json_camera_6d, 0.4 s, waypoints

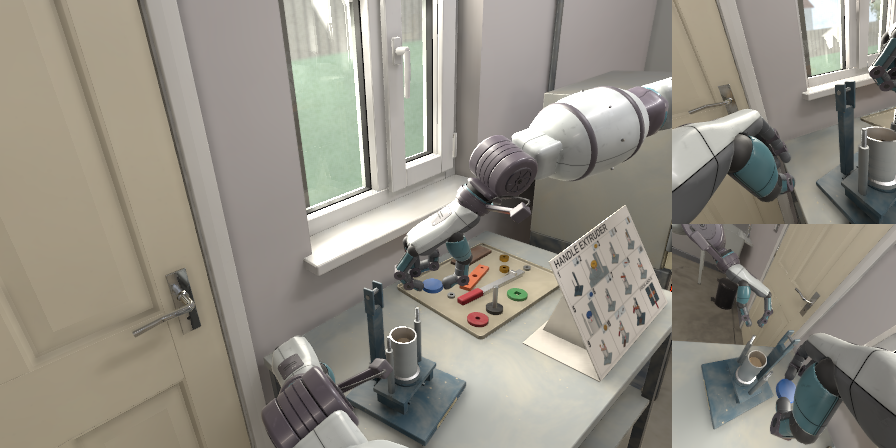R 179 119 821, 8 89 46, -100 7 4, 18, tips 24 31 133, 26 85 135, 9 55 80. L -27 267 733, 24 59 77, 59 55 -60, 20, tips 22 -38 153, 30 -78 154, 6 -78 155. Base. Camera 663, -9 -90 -42
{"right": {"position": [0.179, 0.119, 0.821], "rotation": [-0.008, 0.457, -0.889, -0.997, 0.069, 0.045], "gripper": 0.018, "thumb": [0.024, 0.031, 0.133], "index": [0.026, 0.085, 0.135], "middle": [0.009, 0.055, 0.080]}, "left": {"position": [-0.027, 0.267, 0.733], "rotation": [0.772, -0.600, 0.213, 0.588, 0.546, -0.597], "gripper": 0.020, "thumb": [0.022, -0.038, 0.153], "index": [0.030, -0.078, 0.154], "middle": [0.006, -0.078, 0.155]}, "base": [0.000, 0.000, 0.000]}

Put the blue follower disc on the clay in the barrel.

{"right": {"position": [0.125, 0.122, 0.759], "rotation": [0.330, 0.397, -0.857, -0.942, 0.204, -0.268], "gripper": 0.003, "thumb": [0.025, 0.035, 0.132], "index": [0.026, 0.081, 0.134], "middle": [0.009, 0.055, 0.080]}, "left": {"position": [-0.028, 0.266, 0.732], "rotation": [0.770, -0.599, 0.219, 0.592, 0.544, -0.595], "gripper": 0.020, "thumb": [0.022, -0.038, 0.153], "index": [0.030, -0.079, 0.155], "middle": [0.006, -0.079, 0.155]}, "base": [0.000, 0.000, 0.000]}
